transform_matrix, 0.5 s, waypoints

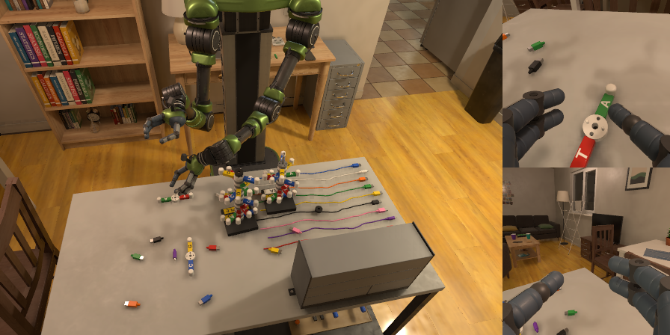R 569 -438 1096, 81 -58 -2, -57 -81 13, 44, tips 0 -31 145, 12 30 146, -12 30 147. L 574 -405 831, 46 -73 -50, -89 -41 -21, 43, tips 0 31 145, 12 -30 146, -12 -30 146. Base. Camera 1475 -298 1837, -68 15 -72, 19 98 2
right matrix: 0.096 -0.572 0.815 0.569 0.093 -0.810 -0.580 -0.438 0.991 0.132 -0.025 1.096; gripper: 0.044; thumb: 0.000 -0.031 0.145; index: 0.012 0.030 0.146; middle: -0.012 0.030 0.147
left matrix: 0.048 -0.888 0.457 0.574 -0.544 -0.407 -0.734 -0.405 0.838 -0.213 -0.502 0.831; gripper: 0.043; thumb: 0.000 0.031 0.145; index: 0.012 -0.030 0.146; middle: -0.012 -0.030 0.146
base: 0.000 0.000 0.000

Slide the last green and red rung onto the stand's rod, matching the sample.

right index: 0.012 0.029 0.146
left matrix: 0.038 -0.890 0.454 0.573 -0.547 -0.399 -0.736 -0.415 0.836 -0.221 -0.502 0.783; gripper: 0.044; index: 0.012 -0.029 0.146; middle: -0.012 -0.029 0.146
